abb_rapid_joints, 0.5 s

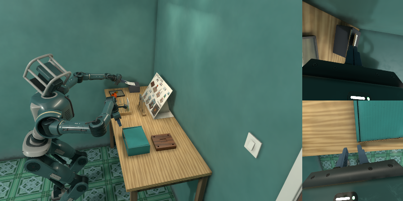R joints 100 32 -91 105 -95 86 67, 480 -91 106, 27 3 -96, 12 -99 0, 28. L joints 96 64 -112 48 -63 17 66, 656 655 109, 87 21 -45, 47 -3 88, 0. Torso joints 269. Base. Camera 294 -1417 1029, 27 84 -48, 96 -28 5
T_ROB_R: MoveAbsJ [100.1,32.4,-90.7,105.4,-94.9,85.9,66.6], vmax, fine, tool0;
T_ROB_R: g_MoveTo 28.2;
T_ROB_L: MoveAbsJ [95.9,64.5,-111.7,48.0,-62.5,16.9,65.9], vmax, fine, tool0;
T_ROB_L: g_MoveTo 0.1;
Set_torso [269.1];
Set_base [0.0,0.0,0.0];

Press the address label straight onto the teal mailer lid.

T_ROB_R: MoveAbsJ [102.5,54.9,-90.5,113.4,-101.9,82.0,57.6], vmax, fine, tool0;
T_ROB_L: MoveAbsJ [111.1,70.6,-117.0,59.7,-75.1,24.2,76.9], vmax, fine, tool0;
T_ROB_L: g_MoveTo 0.0;
Set_base [0.1,-0.2,0.0];
